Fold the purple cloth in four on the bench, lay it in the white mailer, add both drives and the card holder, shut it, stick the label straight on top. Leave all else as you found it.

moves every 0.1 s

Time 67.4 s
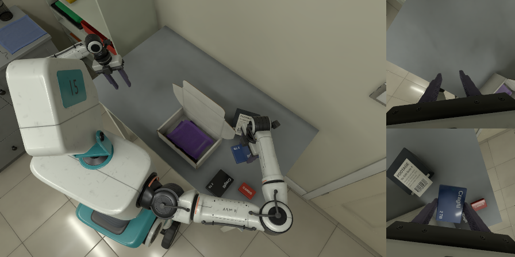C565 R557757340501600500527500404079e556686265 L413757428521597490598479508056e334704399

hold
hold
B496500495
B484500481
R500499498 B470501463
L501498497 B459502450
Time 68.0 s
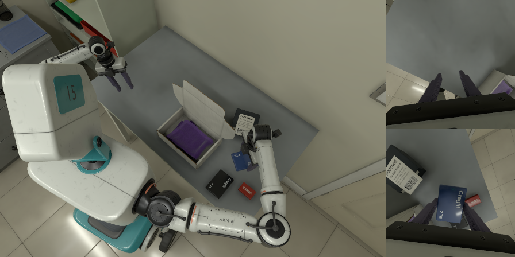C565 R557758331501600499523499403079e551686251 L416758425521597488598479504056e337704398

R499499497 B455502446
B459502451
R500499501500500500500 B470501463
B486500482
R501500503 L500501502
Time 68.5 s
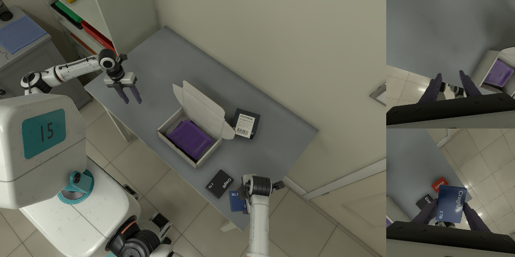C565 R550757287501600501505501400079e533687215 L428757405519597486597479487056e345704394

L499502503
L499501501
R499499499
hold
hold
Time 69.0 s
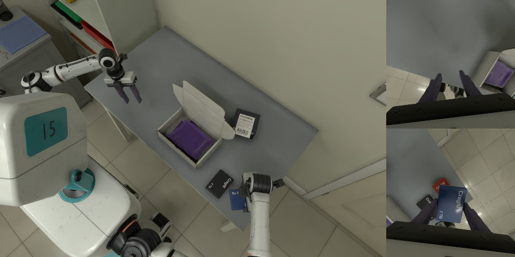C565 R550757289501600500506500400079e534686216 L428757406519597485597479487056e345704394

L500500500
hold
hold
R493500509500498500500
R485500519500495500500
R478501529500492500500
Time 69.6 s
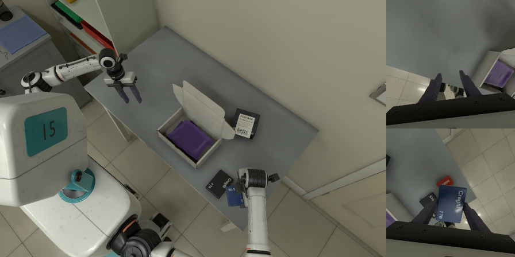C565 R546758295501600500511500401079e535685219 L428757406519597485597479487056e345704394

R474501536500491500500
R471501540500490500500
R470501541500490500500e505486542
R469500542501490501500
R469499542501489501500
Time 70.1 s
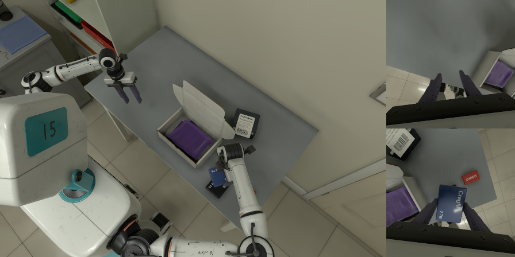C565 R530758317500600500530500405079e538679242 L428757406519597485597479487056e345704394

R469500541501489500500
R470500542501489500500
R469500542500489500500
R469500542500490500500e488495547
R469500542501490500500e485495545
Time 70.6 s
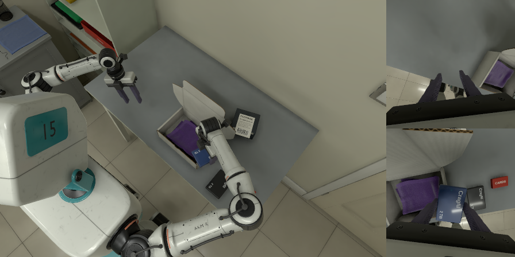C565 R514759338500600499547499412079e535677268 L428757406519597485597479487056e345704394

R470499542501489500500
R469500541501489501500
R469501541501490500500
R470501542501490500500
R470502542500489500500
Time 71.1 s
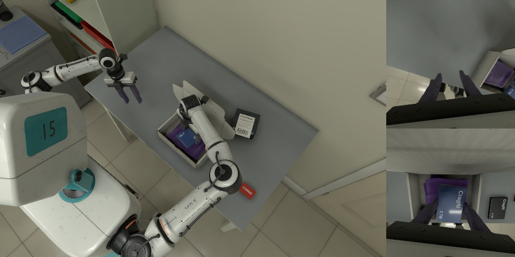C565 R496759364500600499566500424079e523679292 L428757406519597485597479487056e345704394

R471505540501490500500
R474511536501491500500
R484523522501494500500
R495533507
R502533500
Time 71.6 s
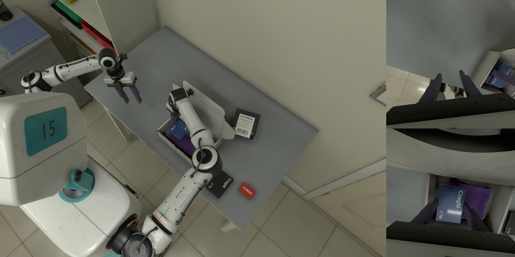C565 R486771376500600500574500432079e510687307 L428757406519597485597479487056e345704394

R502528499e499511502
R501521500
R500514500500500500510
R500507500
hold
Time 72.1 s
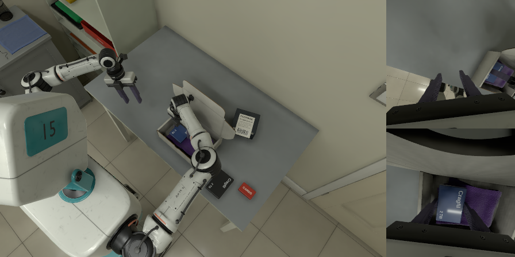C565 R487780376500600500574500432079e509692308 L428757406519597485597479487056e345704394

hold
hold
hold
hold
hold
hold
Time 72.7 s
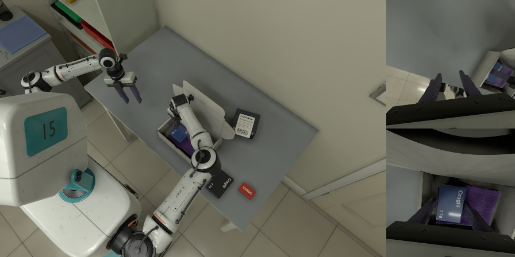C565 R487780376500600500574500432089e509692308 L428757406519597485597479487056e345704394

hold
hold
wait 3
R500488500
R500475500
R500464500
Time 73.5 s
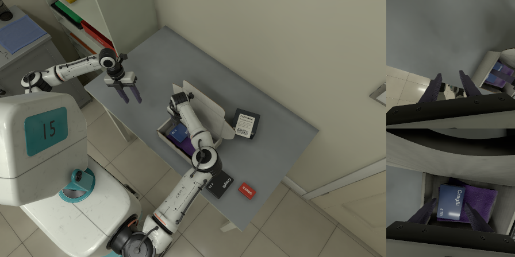C565 R487774376500600500574500432089e510689307 L428757406519597485597479487056e345704394

R502461497500500500517
R509469485
R518481471
R525492461
R529498456500499501500
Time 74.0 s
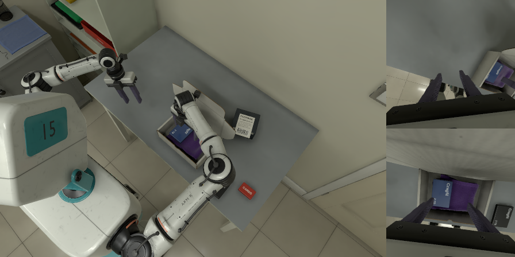C565 R494760365500600501574501432106e520680295 L428757406519597485597479487056e345704394

R530500455e531495455
R530499455500500501500e526494454
R531499455e523497452
R531499455e520500450
R531500456499499501500e516502451
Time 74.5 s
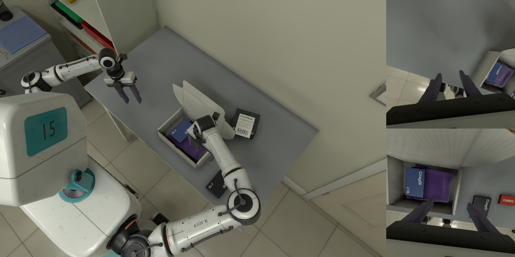C565 R511760340499600502574503433106e535678269 L428757406519597485597479487056e345704394

R531503456e512504451
R530508455e508506454
R528514456498500499500
R524522463498500498500
R519529470
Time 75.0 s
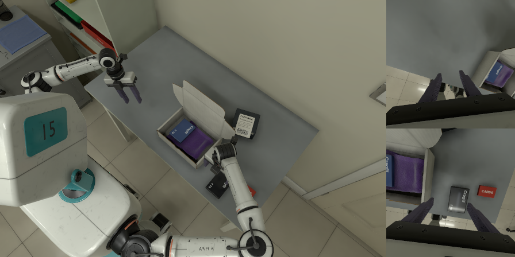C565 R526766317499600501575502434106e539683244 L428757406519597485597479487056e345704394

R511530481499500499500
R505525491
R502514497
hold
hold
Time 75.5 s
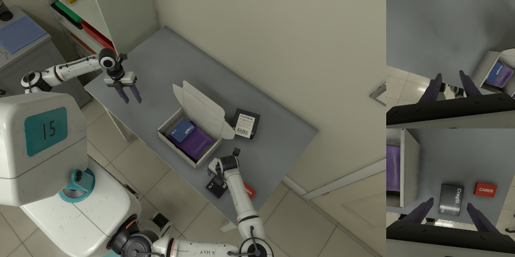C565 R529776311500600500575500434106e539687240 L428757406519597485597479487056e345704394

hold
hold
R500509500
R500518500500499500500
R500521500
R500519499
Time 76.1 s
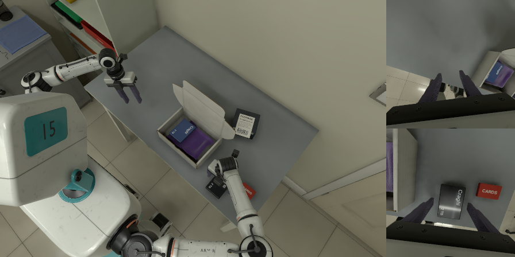C565 R529781311500600500575500434106e540689241 L428757406519597485597479487056e345704394

R499511499
hold
R500500500
R500500500500500500465
hold
hold
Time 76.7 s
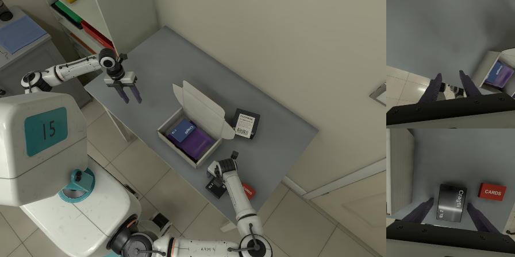C565 R529785311500600500575500434103e540690242 L428757406519597485597479487056e345704394

hold
hold
hold
R500499500
R500491500
R500481500e499490497
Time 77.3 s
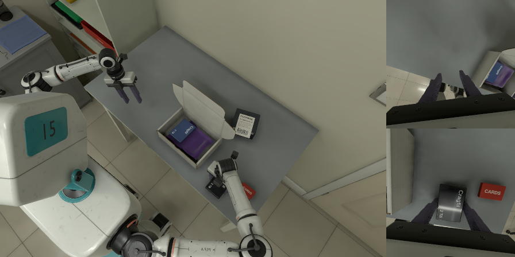C565 R529785311500600500575500434079e540690241 L428757406519597485597479487056e345704394

R500477500
R500479500
R500487500
hold
hold
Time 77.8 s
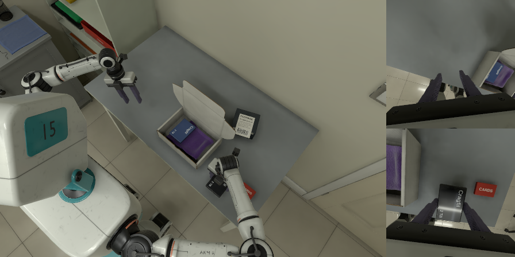C565 R529776311500600500575500434079e539686240 L428757406519597485597479487056e345704394

hold
R497490505
R494480511
R488474521501500500500
R484473529
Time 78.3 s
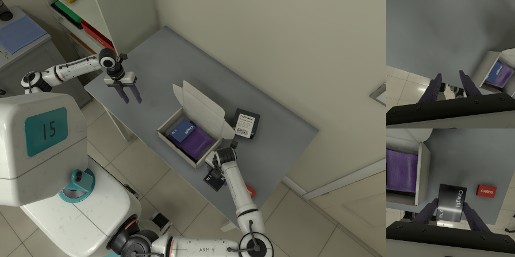C565 R525767317500600501575501434079e539684243 L428757406519597485597479487056e345704394

R481475537500501500500
R479479542e494486544
R479487545500501500500e490488548
R479493546500501499500
R479497547500501499500
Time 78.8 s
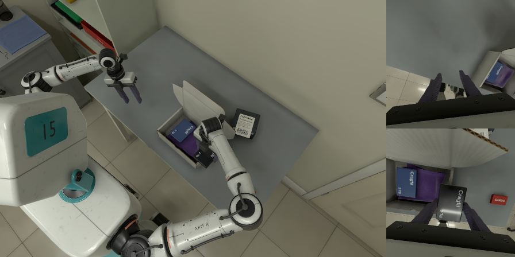C565 R514759342500600499574499433079e535678268 L428757406519597485597479487056e345704394

R478500546
R478505543
R480512538
R488524523
R496534508501500501500
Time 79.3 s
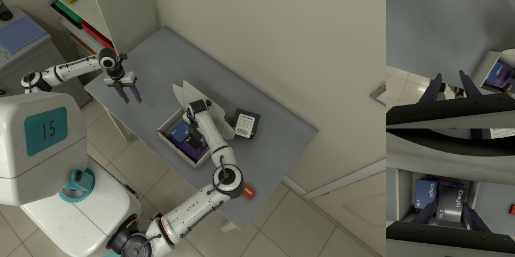C565 R504767360500600499574499432079e525682290 L428757406519597485597479487056e345704394

R501534500e501515502
R501528499e500511502
R501521500
R501516499500500499510
hold
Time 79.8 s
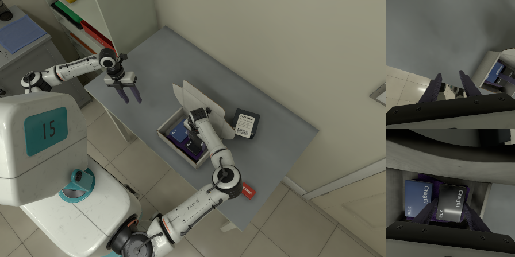C565 R505780360500600500574500432081e525689291 L428757406519597485597479487056e345704394

R500502499
hold
R500500500
hold
hold
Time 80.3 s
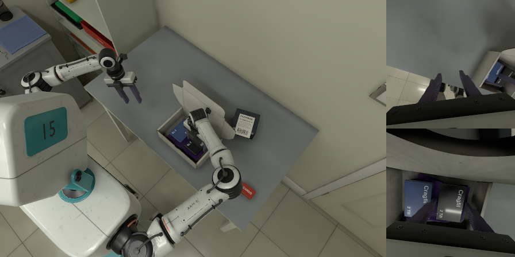C565 R505780360500600500574500432089e525689291 L428757406519597485597479487056e345704394

hold
hold
R500489500
R500476500
R500466500
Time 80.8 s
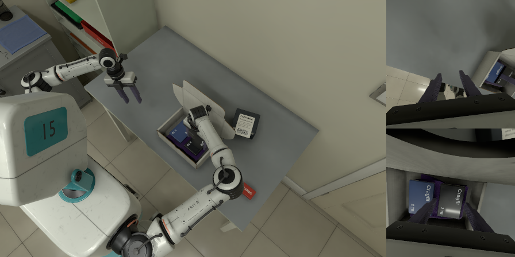C565 R505773360500600500574500432089e525687291 L428757406519597485597479487056e345704394

R501462498500501500482
R506468492500505500500
R511477484500511501500
R516488477500515501500
R518495473499517500500e512492474
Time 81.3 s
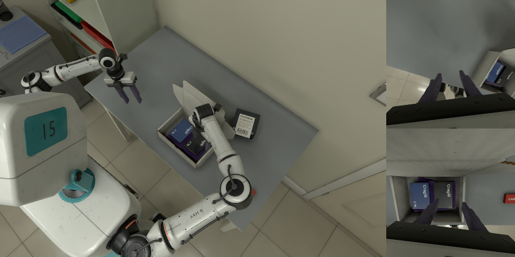C565 R510760352500600501560501420071e529679282 L428757406519597485597479487056e345704394

R519500472499517500500e511494474
R520501473500518500500
R521502472500518500500
R521502472499518500500
R521503473499518500500
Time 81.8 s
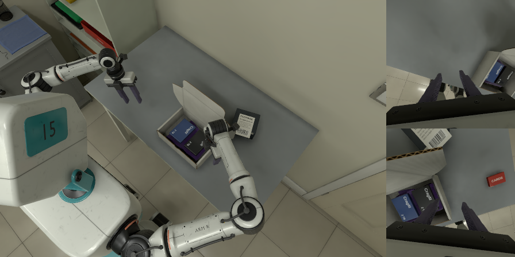C565 R521760337500600500530500404071e536678266 L428757406519597485597479487056e345704394

R522504474500518500500
R523504474500517500500
R523504475499517500500
R523506476499518500500e503502475
R524507477500518500500e502502476
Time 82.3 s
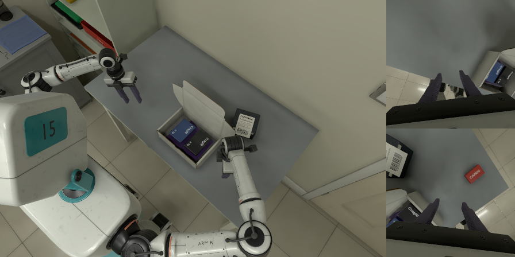C565 R534763323500600500496500400071e538680250 L428757406519597485597479487056e345704394

R524507478500518500500e501503478
R523508479499518500500
R523508481500517500500
R524508481500517500500
R524509482500518500500
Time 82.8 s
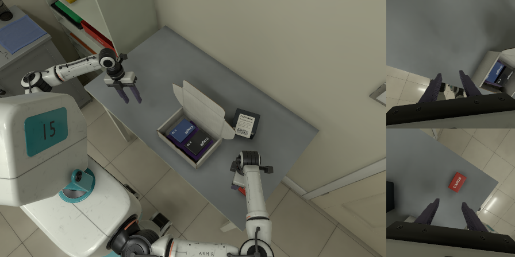C565 R547767311499600500462500407071e539683239 L428757406519597485597479487056e345704394

R524511484500518499500
R523512485499518499500
R522513486499517500500
R519514489500514500500
R515515491500511500500
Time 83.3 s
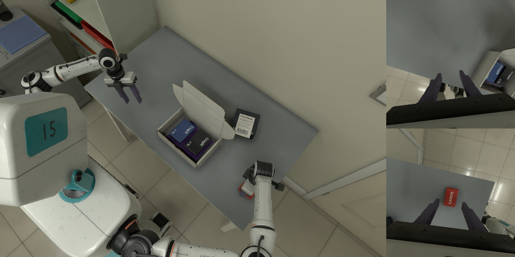C565 R559775304500600500436500423071e539686235 L428757406519597485597479487056e345704394

R508509495500506499500
R502503499
hold
R500500501500500500500
R500500500
R500501500
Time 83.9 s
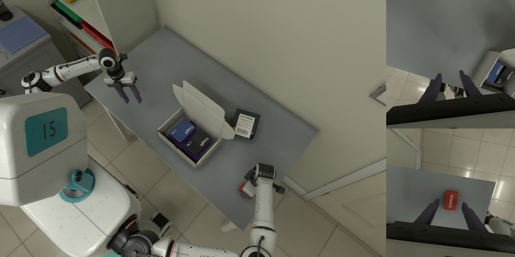C565 R560776303500600500433500426071e539687235 L428757406519597485597479487056e345704394

R500508500
R500517500e501503505
R500521500e501504505
R499519500e501504505
R500511500
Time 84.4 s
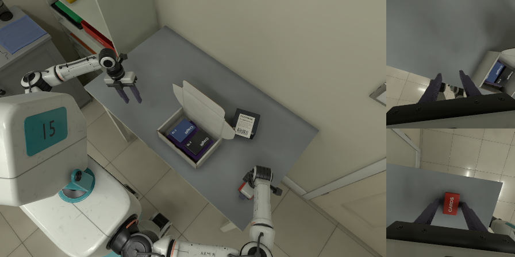C565 R560785303500600499433500426071e539689237 L428757406519597485597479487056e345704394

hold
hold
R499499500501500500465
hold
R500500500500500500500
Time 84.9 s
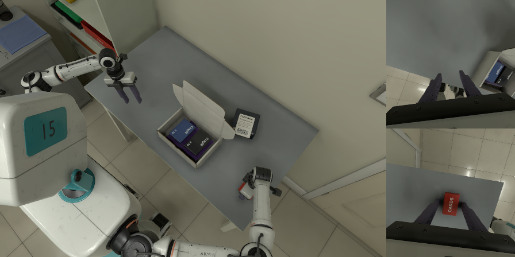C565 R560785303500600500433500426071e539689237 L428757406519597485597479487056e345704394

hold
hold
hold
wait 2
R500498500
R500490500
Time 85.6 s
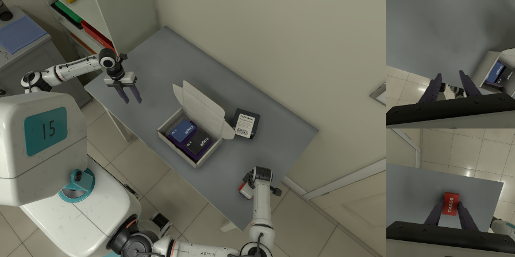C565 R560785303500600500433500426044e539689237 L428757406519597485597479487056e345704394

R500482501
R500479500
R500480500
R500488500
hold
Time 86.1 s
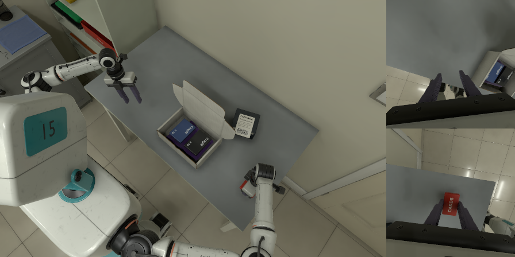C565 R560776303500600500433500426044e539686234 L428757406519597485597479487056e345704394

hold
hold
R494492505
R487484512
R477480522500500501500
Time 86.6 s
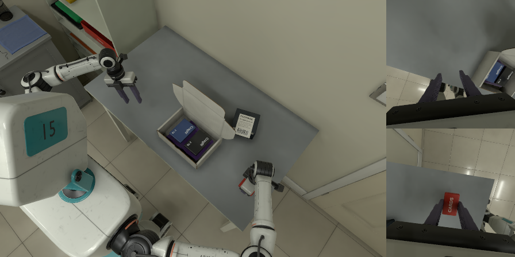C565 R557772306500600500433500426044e539685235 L428757406519597485597479487056e345704394

R469480529e500487519
R464481532500501501500
R461484533501501501500
R459487533
R459490533501500500500
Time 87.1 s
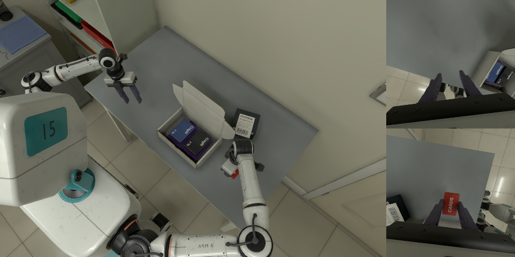C565 R538763323499600501432500426044e538680249 L428757406519597485597479487056e345704394

R457493533501500500500e494488534
R456494533501501500500e492489535
R457495533501501499500e490493538
R458497533e488495539
R460498535e485496540
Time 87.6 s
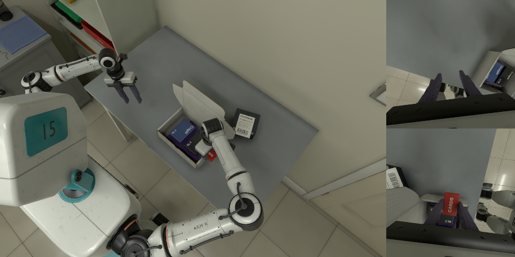C565 R514760342500600502432501427044e533675270 L428757406519597485597479487056e345704394

R461499537500500500500
R462500539
R465503539500499500500
R474513532499499500500
R483523523
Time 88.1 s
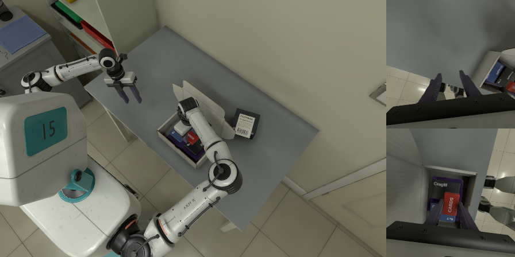C565 R495762362500600499432500426044e521677294 L428757406519597485597479487056e345704394

R492528512
R498527503
R500522500
R501516500500500500510
R500508500
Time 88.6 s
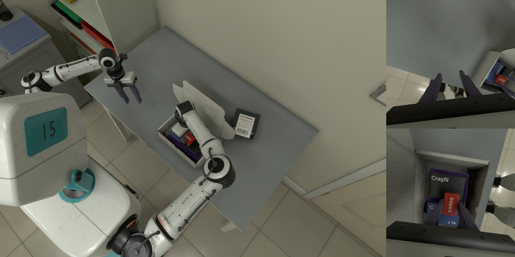C565 R492775365500600500432500427044e519685298 L428757406519597485597479487056e345704394

R500502500
hold
hold
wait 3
R501500499
hold
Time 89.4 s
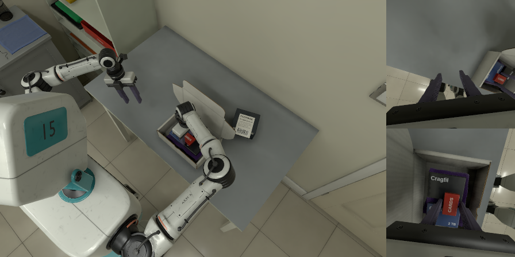C565 R493775364500600500432500427054e519685298 L428757406519597485597479487056e345704394

hold
hold
R500488500 L508496503497495497462
R500475500e500483496 L516491507495489494460
R500465499501500501500 L519489508494487493460
R500460498502500501460 L520488508493487493460
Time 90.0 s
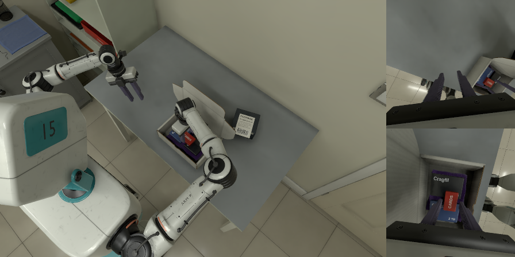C565 R493766364500600501432500426054e519679296 L434754408528594482596472501031e346704394

R500455494506500504460 L521488509492486493469
R501451490510500507460 L520488509491486493500
R504449490512500509500 L520488508491487494500
R506449493512500511500 L520488509491488494500
R509449497510500511463 L520488509491488494500
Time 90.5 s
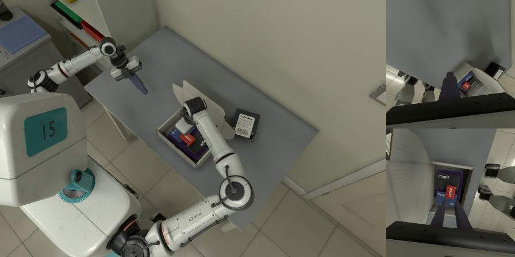C565 R494739360487597519432505427016e529670277 L445747413544587476588464530000e351705395

R512449501508499511500e508493475 L520488509490488494500
R516451506507499511500 L520488509490488494500
R520453510507499512500 L520488509489488494500
R525457514507499512500 L520488509489489494500
R528461518508500512500 L520487509489489495500
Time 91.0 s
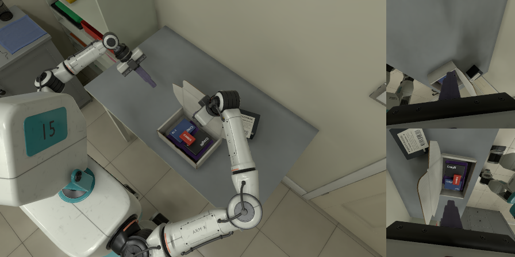C565 R504712364466588533432502427000e532669269 L456741418559575470574464556000e356707396

R530468521509500512500 L518488509489490495500
R531476522509500511500 L516489508490491496500
R526488519507500508500 L510494505494495497500
R519498515505500505500
R509502508503500503500 L500500500500500500500
